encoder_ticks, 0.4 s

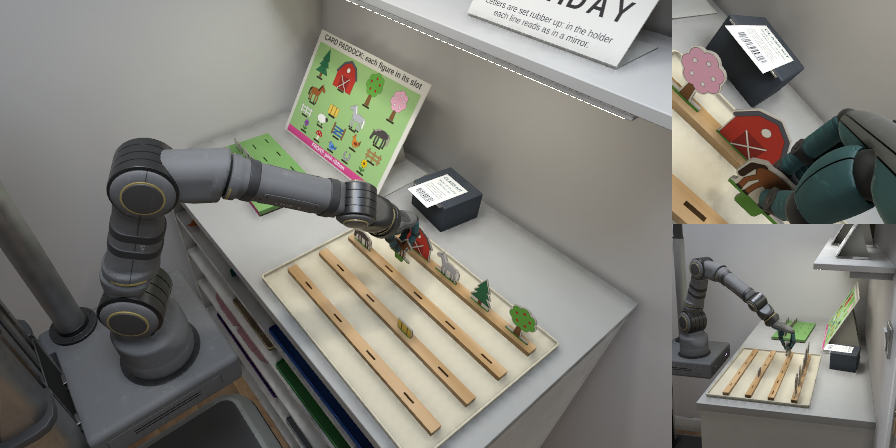R joints 33 11 8 104 31 30 -48, 523 -157 97, 9 0 -100, 100 -2 9, 0, tips 13 33 104, 17 43 105, 4 44 105. Torso joints 455. Base. Camera 37 -617 769, 43 59 -68, 80 -59 -1
2429,2178,2140,3227,2403,2387,1505,0,13,33,104,17,43,105,4,44,105,455,0,0,2048

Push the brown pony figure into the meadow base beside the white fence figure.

2247,2114,2149,3285,2172,2326,1862,0,15,45,99,17,35,102,4,40,103,455,0,0,2048
